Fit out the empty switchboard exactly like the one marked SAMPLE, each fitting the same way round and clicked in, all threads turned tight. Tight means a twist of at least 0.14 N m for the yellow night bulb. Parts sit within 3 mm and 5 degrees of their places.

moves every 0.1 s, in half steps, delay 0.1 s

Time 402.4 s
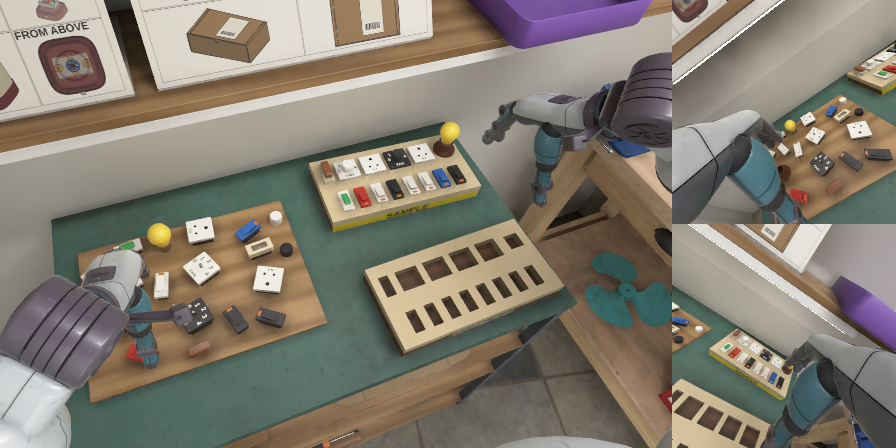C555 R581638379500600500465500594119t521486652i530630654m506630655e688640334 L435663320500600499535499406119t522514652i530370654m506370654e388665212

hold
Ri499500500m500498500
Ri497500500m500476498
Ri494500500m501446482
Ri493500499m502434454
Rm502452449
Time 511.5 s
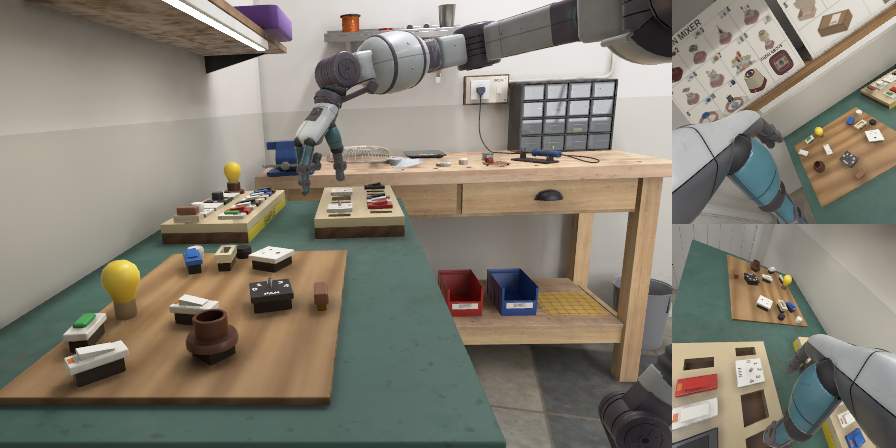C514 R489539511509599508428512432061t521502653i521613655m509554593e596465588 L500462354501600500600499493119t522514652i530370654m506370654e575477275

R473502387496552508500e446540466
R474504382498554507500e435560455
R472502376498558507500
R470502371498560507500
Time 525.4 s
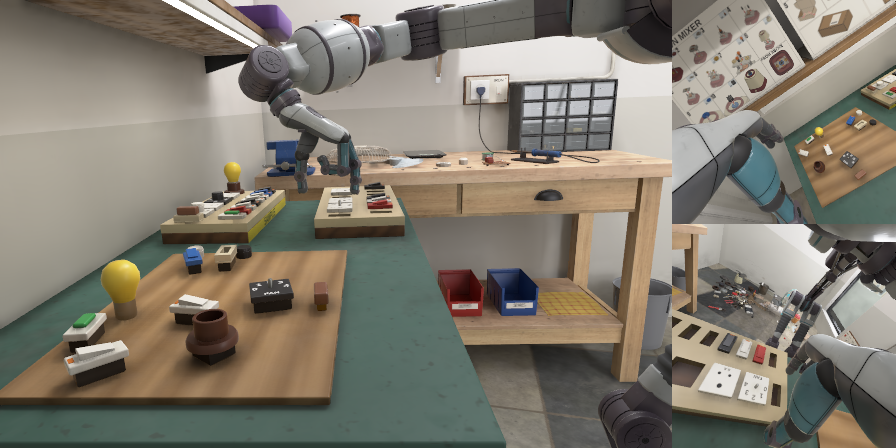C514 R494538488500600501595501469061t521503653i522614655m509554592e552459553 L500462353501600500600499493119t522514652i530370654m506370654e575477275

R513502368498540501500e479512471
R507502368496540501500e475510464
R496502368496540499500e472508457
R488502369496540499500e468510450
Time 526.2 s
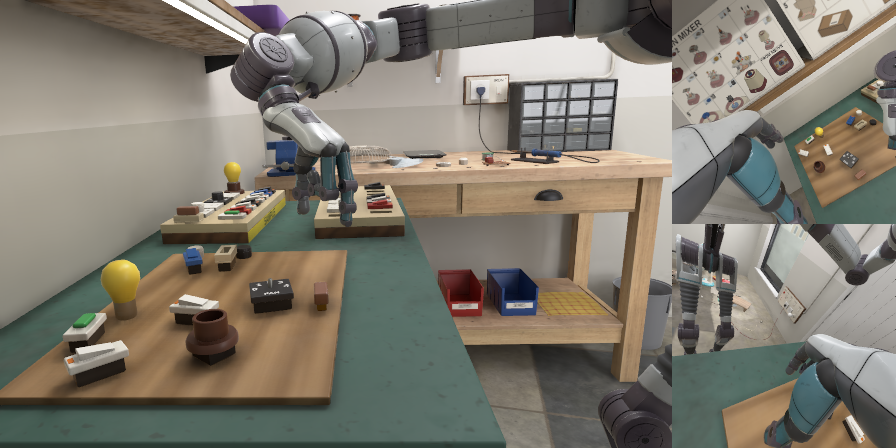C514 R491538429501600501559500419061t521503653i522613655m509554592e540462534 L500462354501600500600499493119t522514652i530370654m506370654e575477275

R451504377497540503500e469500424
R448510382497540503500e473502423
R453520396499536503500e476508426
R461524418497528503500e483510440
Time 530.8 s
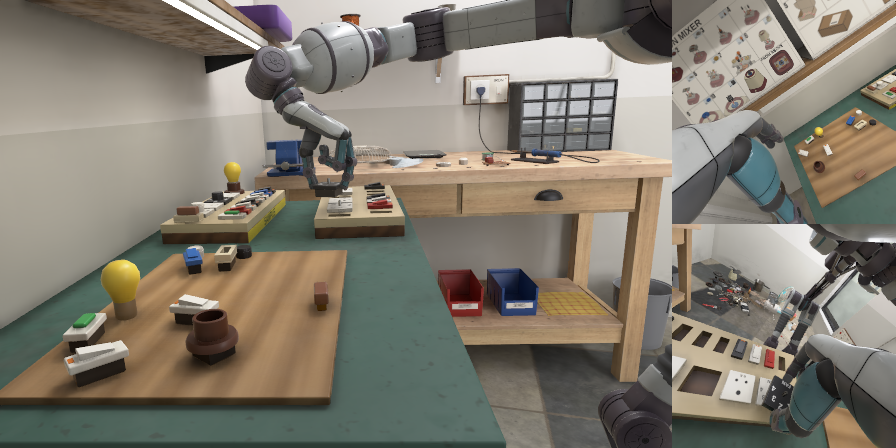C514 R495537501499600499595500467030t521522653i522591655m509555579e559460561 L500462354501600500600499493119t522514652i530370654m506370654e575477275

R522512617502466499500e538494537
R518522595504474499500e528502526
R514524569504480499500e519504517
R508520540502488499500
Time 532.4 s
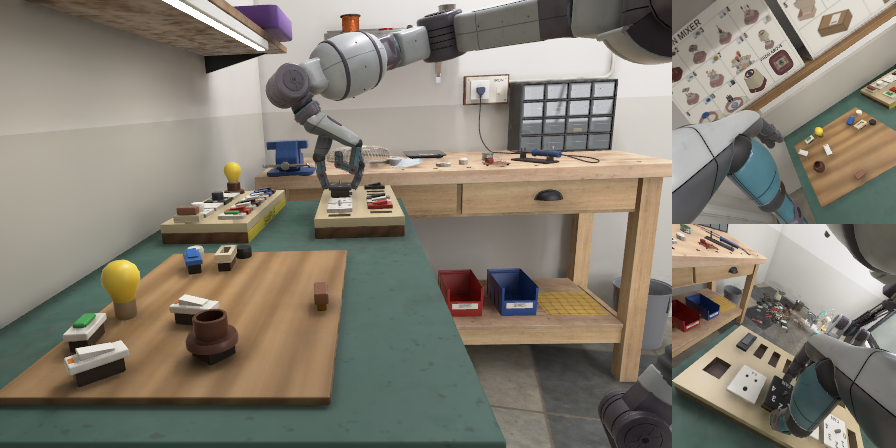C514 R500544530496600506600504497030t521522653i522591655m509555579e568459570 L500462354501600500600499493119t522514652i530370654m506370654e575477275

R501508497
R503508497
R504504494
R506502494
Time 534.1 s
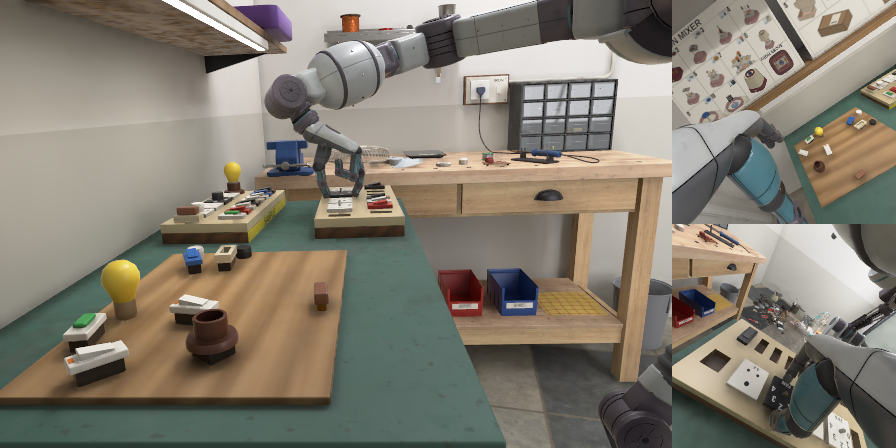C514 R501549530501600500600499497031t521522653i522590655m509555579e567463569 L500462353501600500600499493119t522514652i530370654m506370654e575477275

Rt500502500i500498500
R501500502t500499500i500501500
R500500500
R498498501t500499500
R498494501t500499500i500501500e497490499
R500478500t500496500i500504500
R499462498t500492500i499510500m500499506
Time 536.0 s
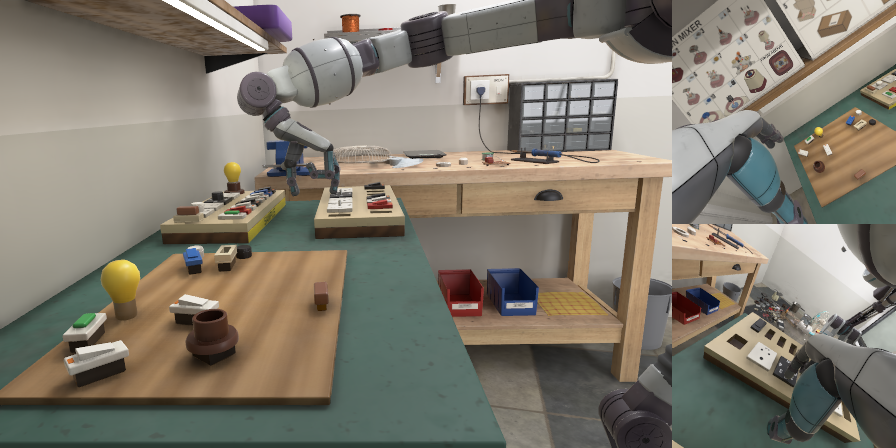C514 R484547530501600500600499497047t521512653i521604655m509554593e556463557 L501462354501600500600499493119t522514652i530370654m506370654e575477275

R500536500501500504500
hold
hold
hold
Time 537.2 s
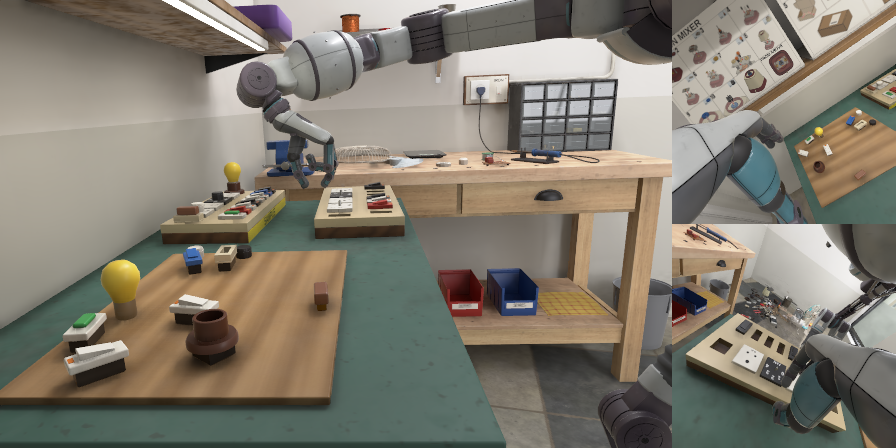C514 R486541524500600501599501484016t522532652i523584653m509553590e557461559 L500462354501600500600499493119t522514652i530370654m506370654e575477275

R518496375498568501500m500501501e507508508
R514502370497572499500e506512506
R502508366496572499500e500514500
R487518367496572499500e493516492
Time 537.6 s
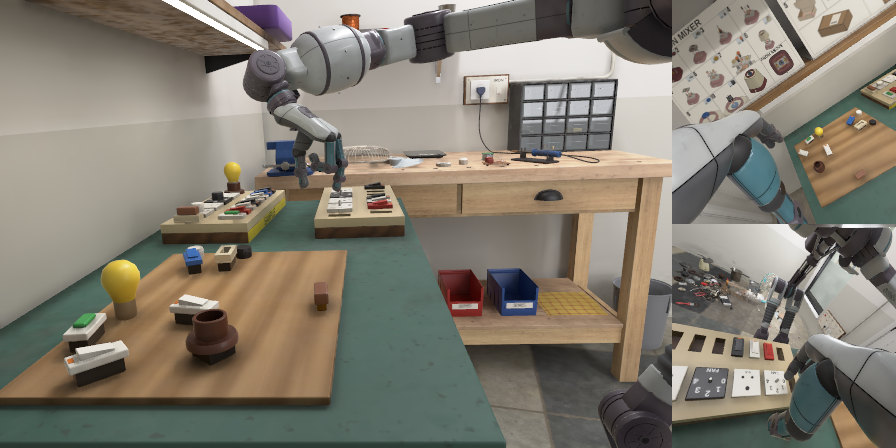C514 R489538498499600502580502440041t522516653i521600655m509554593e559461560 L500462354501600500600499493119t522514652i530370654m506370654e575477275

R463520375496572501500e483516481
R437520386496572501500e477512470
R414522401496572501500e469512460
R395518418497574503500e465508455
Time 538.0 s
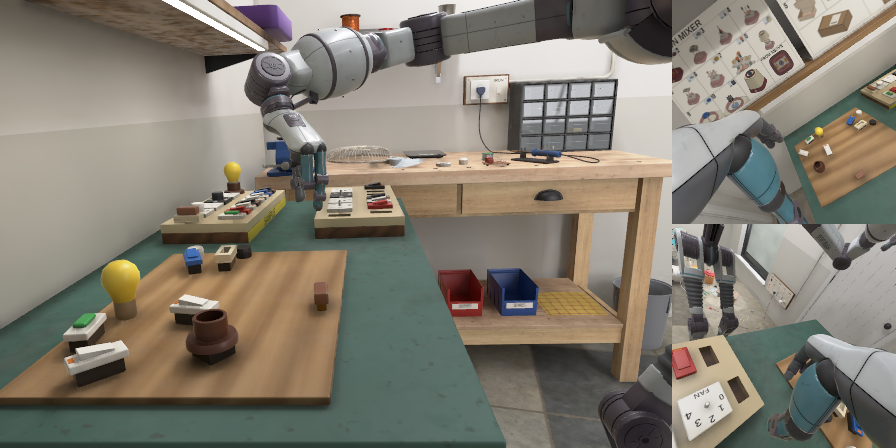C514 R484541475501600502545502411042t522515653i521600655m509555593e554463555 L500462354501600500600499493119t522514652i530370654m506370654e575477275

R384514435497574503500e465502453
R378508447498572505500e465494449
R377504458498570505500e464488445
R380502466499566504500e464484439
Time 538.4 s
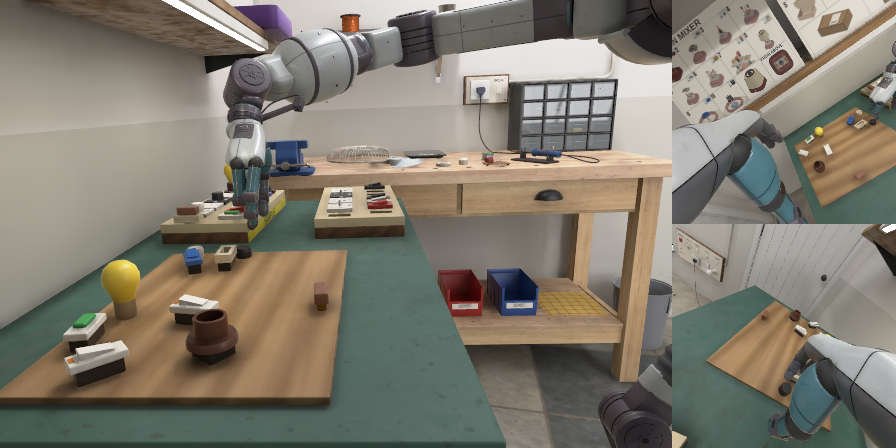C514 R458545457502600501486501401042t522515653i521600655m509555593e546463544 L500462354501600500600499493119t522514652i530370654m506370654e575477275

R400510474499556504500e470488445
R426512481500542506500e479488459
R457514492502524506500
R480510498501510504500
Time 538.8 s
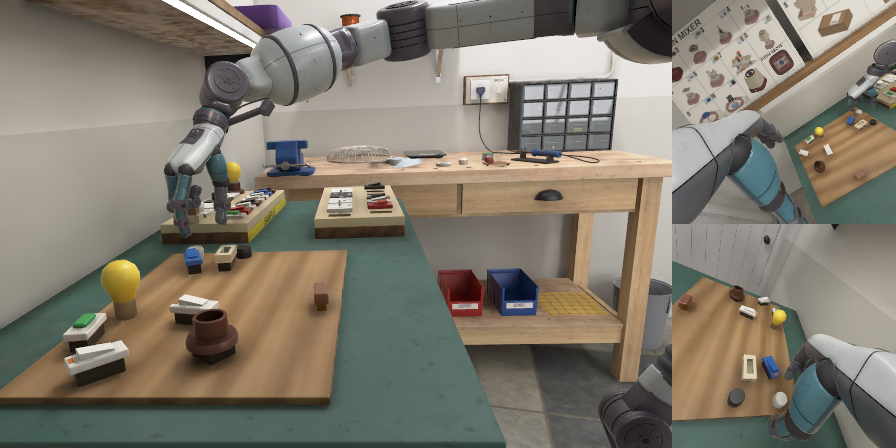C514 R437546451502600499448500415042t522515653i521600655m509555593e539461531 L500462353501600500600499493119t522514652i530370654m506370654e575477275

R494506500
hold
R500502500
R500502500
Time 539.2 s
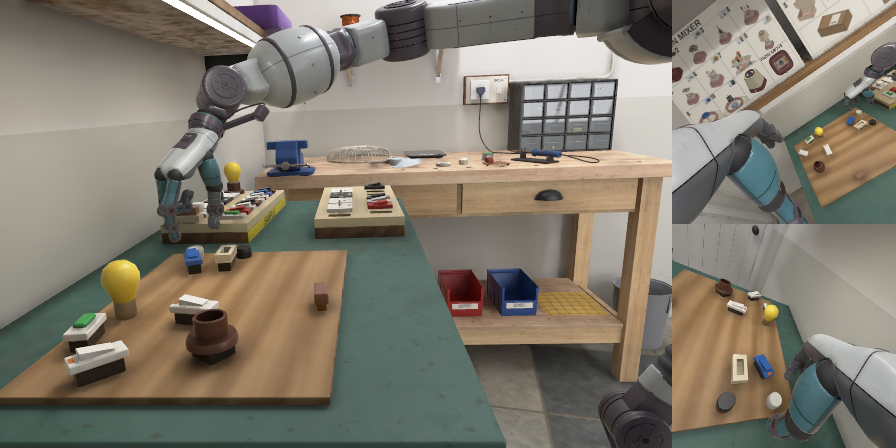C514 R435547451501600499444500417042t522515653i521600655m509555593e538461530 L500462354501600500600499493119t522514652i530370654m506370654e575477275

hold
hold
R500518500t500504500i500498500
R497536499499500503500t500507500i500495500
R497542497t500510500i501492500
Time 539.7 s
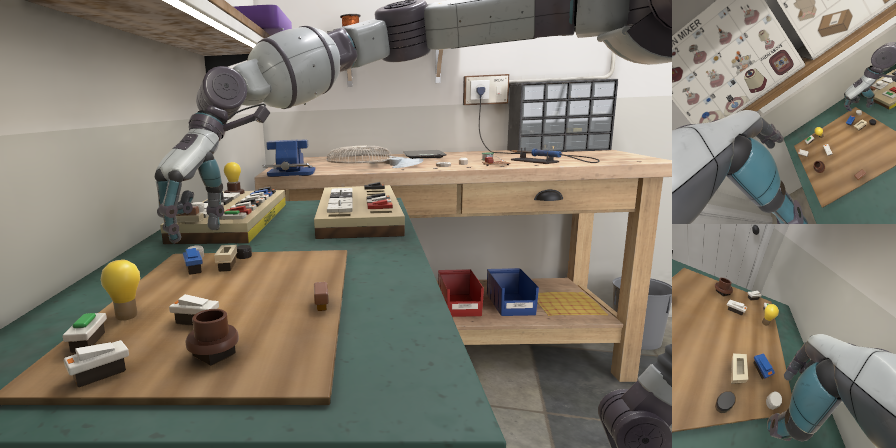C514 R435548451500600500444500417041t522516653i521600655m509555593e538462530 L500462354501600500600499493119t522514652i530370654m506370654e575477275

R497532499t500511500i501490500
R500518500t500510500i501489500
R503512501t500509500i501489500
Rt500508500i501489500
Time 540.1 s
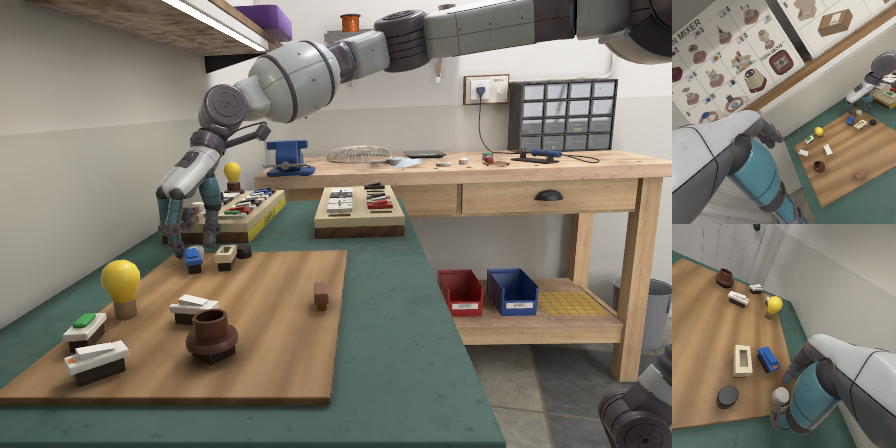C514 R434556450500600499444499417023t522528653i522588655m509555593e538467529 L500462354501600500600499493119t522514652i530370654m506370654e575477275

Rt500508500i501495500
Rt500502500i501495500
Ri500496499
Rt500507498i501489497m500500497
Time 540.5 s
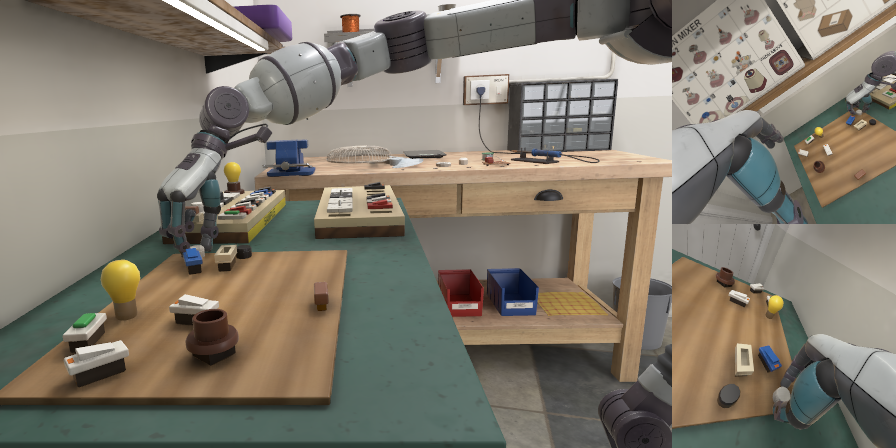C514 R434556450499600499444499417012t522535653i523580655m509555593e538467529 L500462354501600500600499493119t522514652i530370654m506370654e575477275

R500498500t501515496i502484495m500499496
R503488501t502518495i503484495m500499496e499484503
R506474504t503519495i503483495m500500496
R521456518500502500500m500500496
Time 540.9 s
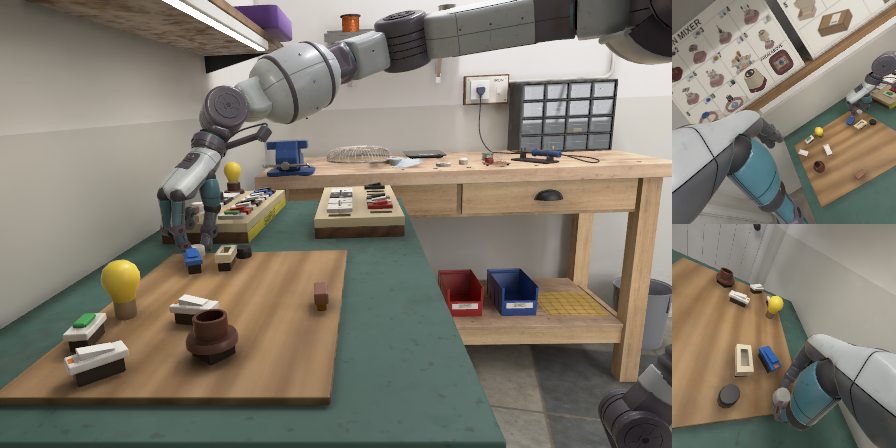C514 R435555450499600499444499417010t521536653i524577654m509554589e538466529 L500462354501600500600499493119t522514652i530370654m506370654e575477275

R541440532m500500496
R567428551500500500500m500500496e545434582
R586430565e561430595
R598442576m500500496e574442601
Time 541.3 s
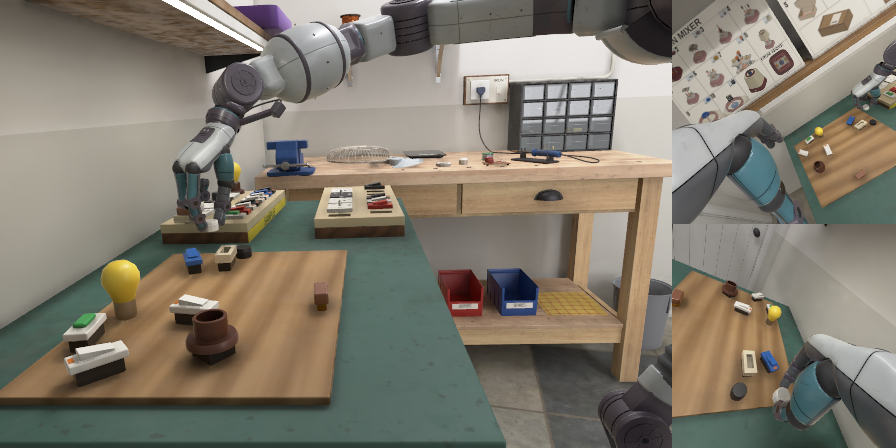C514 R443543457499600499444499417010t521536653i524578655m509554584e544455541 L500462353501600500600499493119t522514652i530370654m506370654e575477275

R604462578e582462601
R602478579m500501497e585470593
R604494578
R603500576
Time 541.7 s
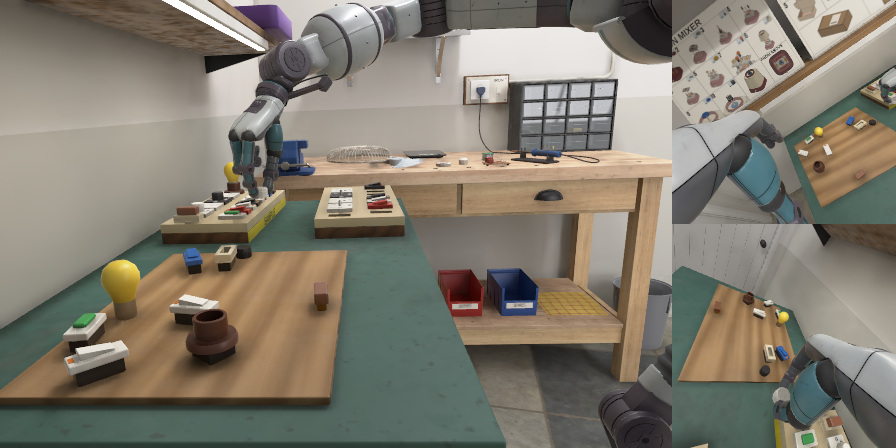C514 R464534473498600499444498417010t521536653i524578655m509555580e561444562 L500462354501600500600499493119t522514652i530370654m506370654e575477275

R604504578
R601510577501500497500e597504570
R593514571e593504561
R575522556e575512546
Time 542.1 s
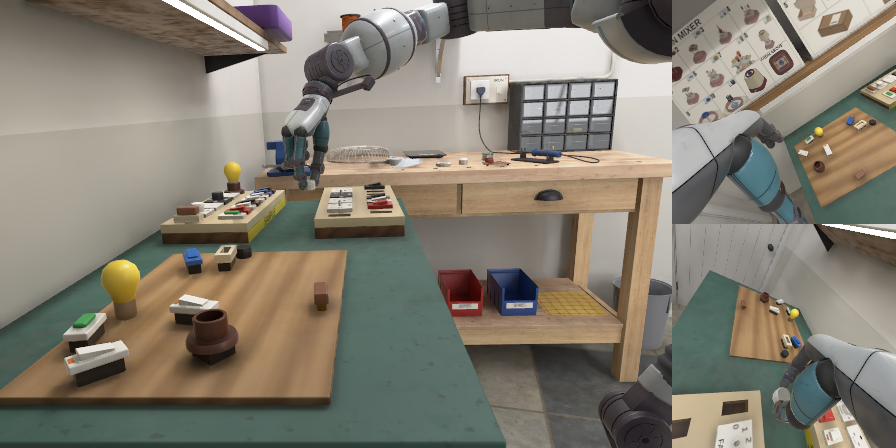C514 R486534489498600499444498417010t521536653i524578655m509555580e582444579 L500462354501600500600499493119t522514652i530370654m506370654e575477275

R552526541
R529524522
R512516509
R503510501501498497500
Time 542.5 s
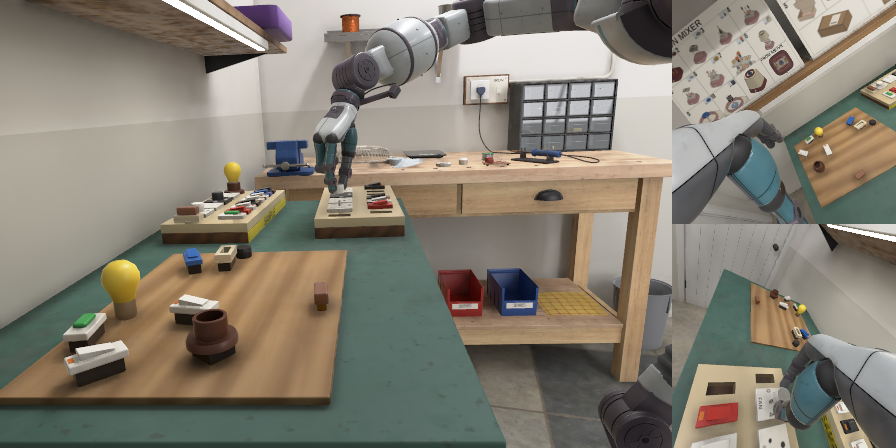C514 R498539498498600499444498417010t521536653i524578655m509555580e595447587 L500462354501600500600499493119t522514652i530370654m506370654e575477275

Rt504518495m500501499
R500500500
hold
hold
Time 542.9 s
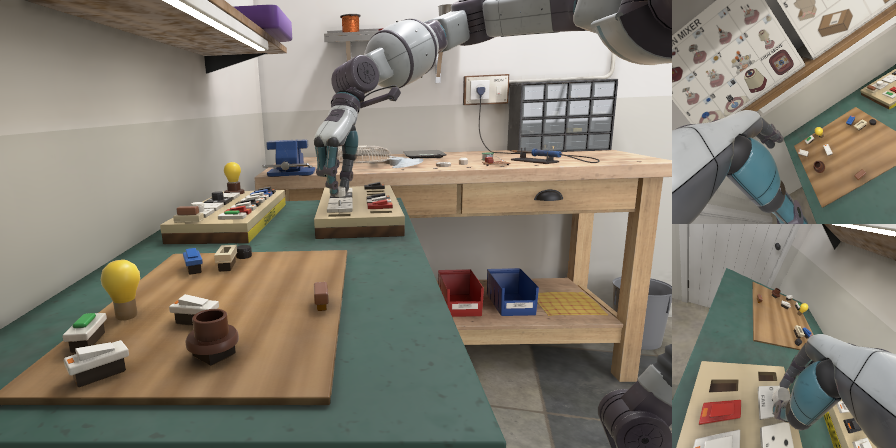C514 R499540498499600500444499417010t522536653i524578655m509556579e594448587 L500462353501600500600499493119t522514652i530370654m506370654e575477275

hold
hold
R501504497
R502508495497502499500
R502510495
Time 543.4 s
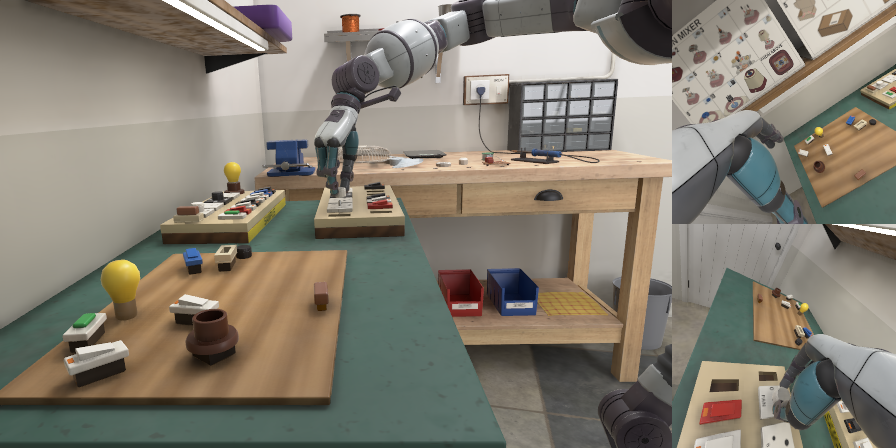C514 R499541498499600500444500417011t522536653i524578655m509556579e594448587 L500462354501600500600499493119t522514652i530370654m506370654e575477275

R502508499
R500508500
R500510500
R500510500
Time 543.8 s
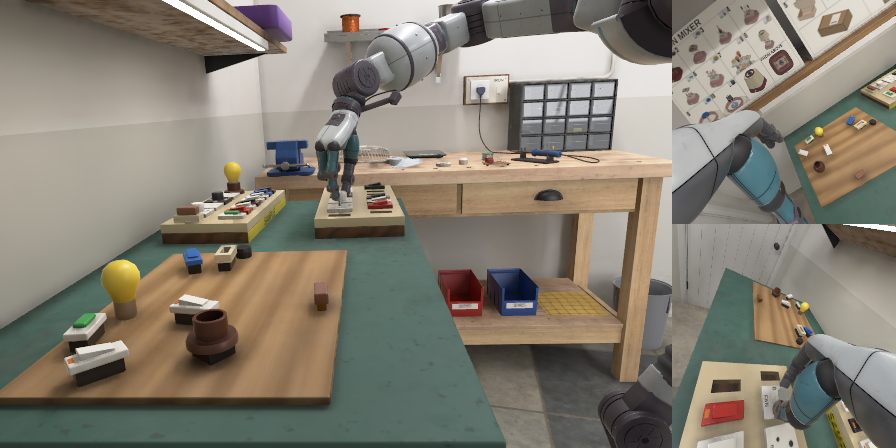C514 R499543498500600499444499417011t522536653i524578655m509556579e594449587 L500462354501600500600499493119t522514652i530370654m506370654e575477275

R500510500
R500508500
R500506500
hold
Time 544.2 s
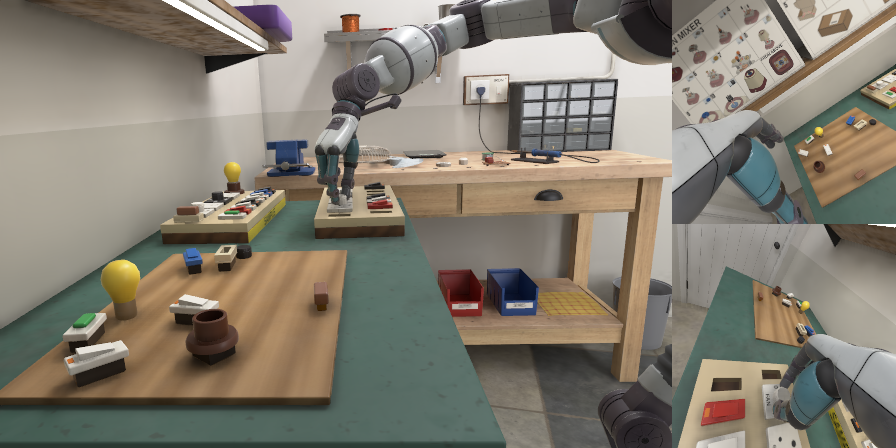C514 R499545498500600499444499417011t522536653i524578655m509556579e593450587 L500462354501600500600499493119t522514652i530370654m506370654e575477275

hold
hold
Rt502509498i501491498
R502498499t500501500i500499500
Rt500499500i500501500
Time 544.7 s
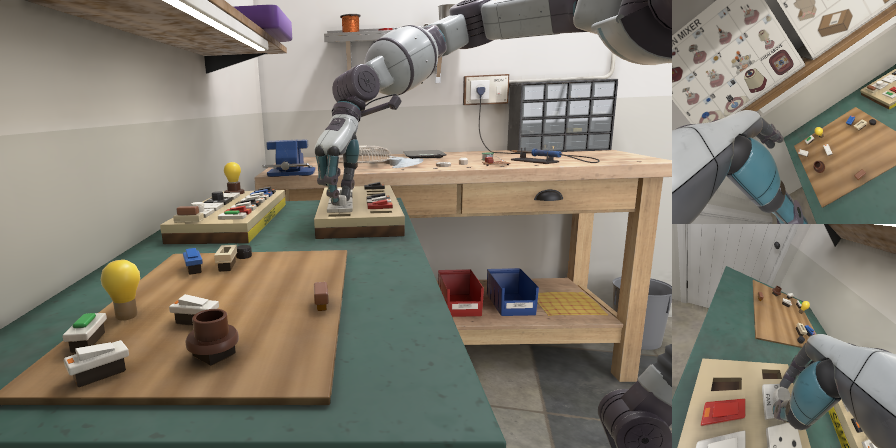C514 R499545498500600499444499417011t522536653i524578655m509556579e593450586 L500462354501600500600499493119t522514652i530370654m506370654e575477275

R500496500
R500496500t500499500
R500494500t500499500i500501500
R500484500t500495500i499505500m500500501
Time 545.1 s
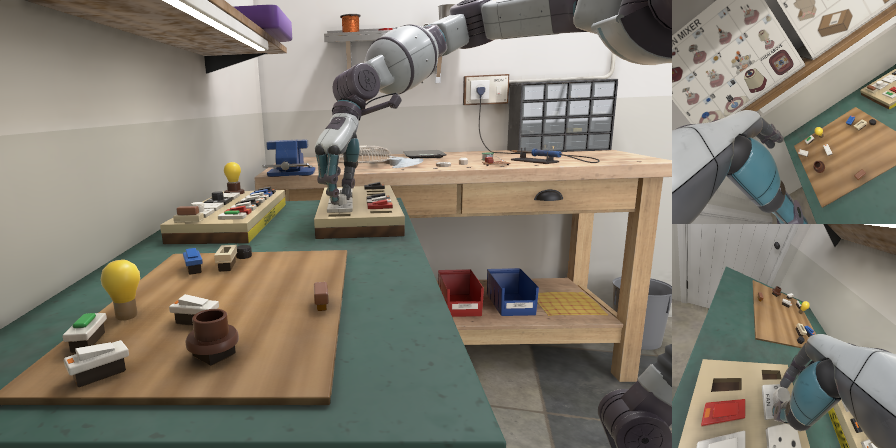C514 R499544498500600499444499417014t522534653i524580655m509556579e593450587 L500462354501600500600499493119t522514652i530370654m506370654e575477275

R501474502t500491500i498510500m500499506e504486501
R501474504i499510500m500500507
R505480507i499506500m500500507
R514488523502500499500t500499500m500500507
